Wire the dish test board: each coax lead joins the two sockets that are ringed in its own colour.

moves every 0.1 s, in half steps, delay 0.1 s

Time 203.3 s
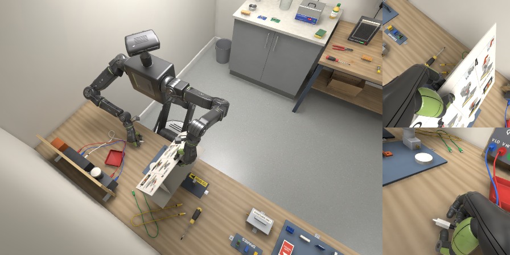C559 R393843433542591495489500401013t517527606i518567607m507543574r490540566l479539559e313779501 L473740356432571518469450581000t522454621i523441624m506448622r490457556l478458551e529733425

Rt500505500i500496500
hold
Ri500496500
Ri501496501
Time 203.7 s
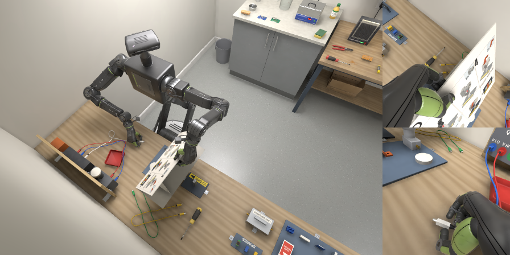C559 R393843433542591495489500401009t518530606i518564607m507543574r490540566l479539559e313779501 L473740356432571518469450581000t522454621i523441624m506448622r490457556l478458551e529733425

Ri500496501
Rt499502500i500496500
Rt499503500i500495500
Rt500503500
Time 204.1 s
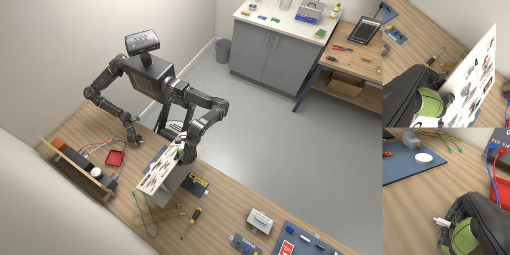C559 R393843433542591495489500401004t518533606i518560607m507543574r490540566l479539559e313779501 L473740356432571518469450581000t522454621i523441624m506448622r490457556l478458551e529733425

Rt500501499i500499499
Rt501506496i501494496m500500498r500501498l500500498
Rt501512493i502489493m500500497r500500497
Rt501513493i502487493m500500497r500500497l501500497
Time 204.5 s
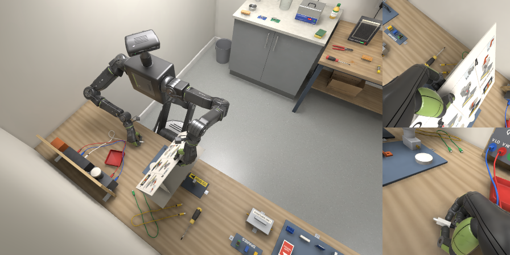C559 R393843433542591495489500401002t518534605i518559607m507543573r490540566l479539559e313779501 L473740356432571518469450581000t522454621i523441624m506448622r490457556l478458551e529733425

Rt501513494m500500497r500500497
Ri500487494m500500497r500500497l501501497
Rt503514493m500500497r500500497
Rm500500497r500500497l500500498
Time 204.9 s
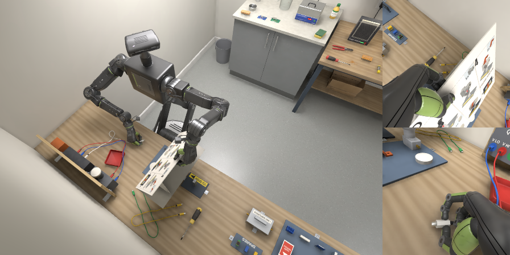C559 R393843433542591495489500401000t516535605i527555606m507543569r490540562l479539556e313779501 L473740356432571518469450581000t522454621i523441624m506448622r490457556l478458551e529733425

Rt505514492m500500497r500501497l500500498
hold
Rt502507496i497493496r500500499
Rt499500500i500499500m500500502r500499502l500500501
